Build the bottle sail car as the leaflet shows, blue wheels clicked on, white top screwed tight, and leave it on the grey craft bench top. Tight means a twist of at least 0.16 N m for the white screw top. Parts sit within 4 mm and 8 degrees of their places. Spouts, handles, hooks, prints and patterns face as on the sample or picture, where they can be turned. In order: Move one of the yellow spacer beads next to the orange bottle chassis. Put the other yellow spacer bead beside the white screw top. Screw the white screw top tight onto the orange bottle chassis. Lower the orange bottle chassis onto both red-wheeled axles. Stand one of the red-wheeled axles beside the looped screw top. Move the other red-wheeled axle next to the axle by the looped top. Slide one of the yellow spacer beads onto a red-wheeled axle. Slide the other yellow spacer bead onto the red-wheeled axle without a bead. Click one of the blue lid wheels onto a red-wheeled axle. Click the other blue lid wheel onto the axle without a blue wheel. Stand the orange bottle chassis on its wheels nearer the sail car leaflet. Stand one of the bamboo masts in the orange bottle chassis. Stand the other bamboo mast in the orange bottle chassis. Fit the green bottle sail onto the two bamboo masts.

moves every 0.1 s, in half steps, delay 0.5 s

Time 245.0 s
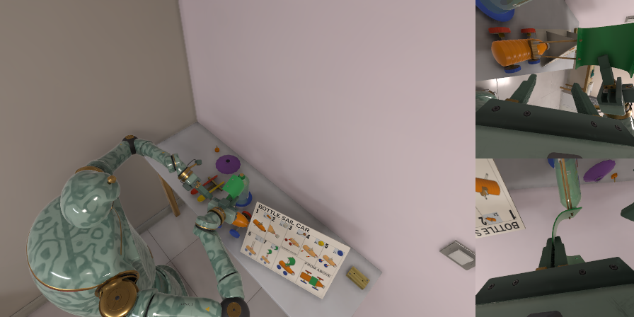C550 R495732397550536579415503553003e493709285 L465748405570555455529420447070e367731469

R500556500e497526501
R498552499
R499542497
R501526498
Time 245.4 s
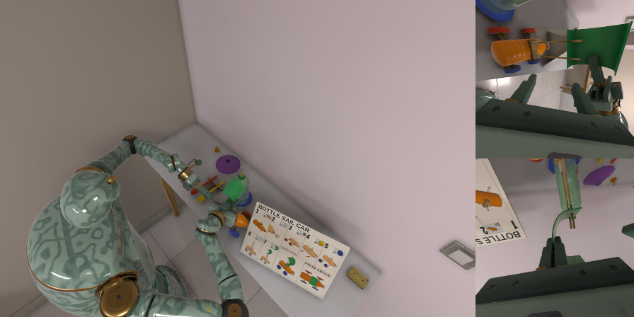C550 R495738397549536579415503552003e493714285 L465748405570555455529420447070e367731469

R501512498
R498504499
hold
hold
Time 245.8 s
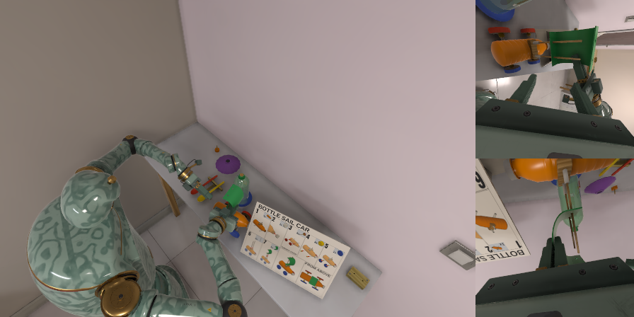C550 R495751397549536579415503552003e492721285 L465748405570555455529420447070e367731469

hold
hold
R500500500
R500502500
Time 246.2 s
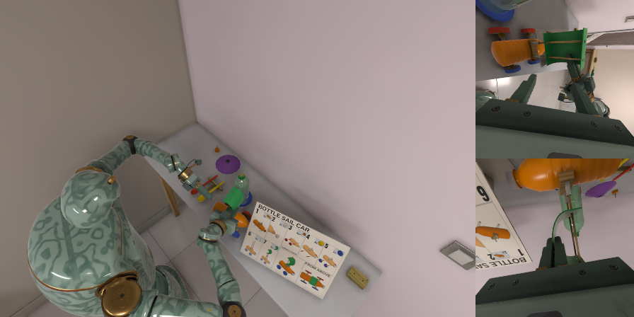C550 R496754397549536579415503552003e491723285 L466748405570555455529420447070e367731469

hold
R498504499
R498506499
R501508498
R501508498
R498508499
